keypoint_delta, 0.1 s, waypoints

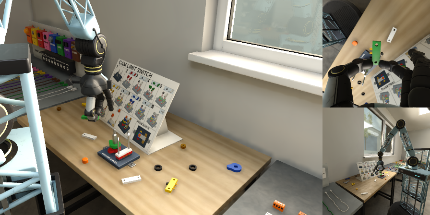R -231 498 952, -1 100 0, 11 0 99, 13, tips 0 -20 158, 30 95 176, 0 16 160, -30 95 176. Camera 636, 1 43 90, 100 -3 0

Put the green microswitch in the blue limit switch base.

R569500461514500512490500484t500503498i500501500m500496498r500500500
